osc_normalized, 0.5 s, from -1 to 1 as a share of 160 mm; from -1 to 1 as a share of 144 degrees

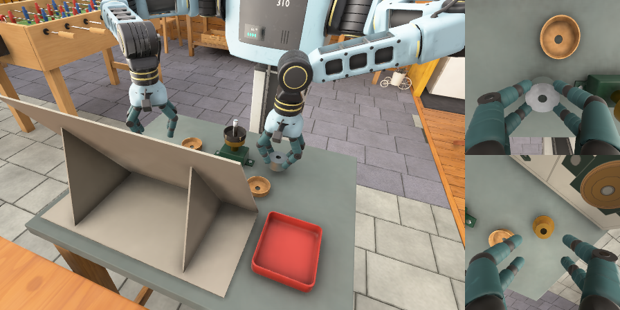R 490 -145 83, 0 0 -100, 65 -76 0, 56, tips 19 -36 132, 19 36 131, -19 36 131, -19 -36 131. L 395 161 49, 0 0 -100, 10 -100 0, 28, tips 19 22 130, 19 -22 131, -19 -22 131, -19 22 130. Base. Camera 900 278 458, -70 -34 -63, -46 89 3

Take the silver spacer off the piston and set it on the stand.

[0.000, 0.000, 0.000, 0.000, 0.000, 0.000, -0.01, 0.000, 0.000, 0.000, 0.000, 0.000, 0.000, 0.000, 0.000, 0.000, 0.000, 0.000, 0.000, -0.001, -0.004, -0.075, 0.000, 0.000, 0.000, 0.77, 0.000, 0.000, 0.000, 0.000, 0.000, 0.000, 0.000, 0.000, 0.000, 0.000, 0.000, 0.000, 0.000, 0.000, 0.000]
